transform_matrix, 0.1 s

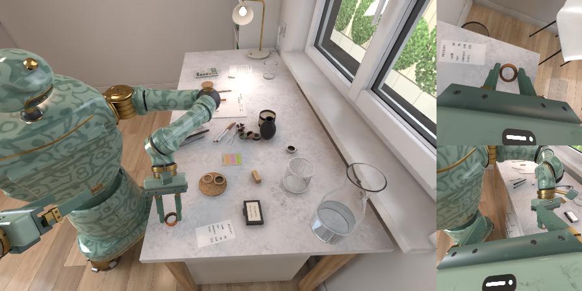R 458 -45 225, -40 79 -45, 77 56 30, 110. L 576 113 60, 47 -41 -78, -65 -76 1, 38. Camera 882 24 611, -51 49 -70, 73 69 -5
right matrix: -0.495 0.769 -0.404 0.458 0.228 0.564 0.794 -0.045 0.839 0.301 -0.454 0.225; gripper: 0.110
left matrix: 0.595 -0.650 0.474 0.576 -0.501 -0.760 -0.414 0.113 0.629 0.009 -0.777 0.060; gripper: 0.038

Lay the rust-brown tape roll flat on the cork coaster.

right matrix: -0.496 0.769 -0.404 0.458 0.229 0.564 0.794 -0.044 0.838 0.301 -0.455 0.225
left matrix: 0.570 -0.686 0.453 0.570 -0.529 -0.728 -0.437 0.163 0.629 0.010 -0.777 0.070; gripper: 0.031
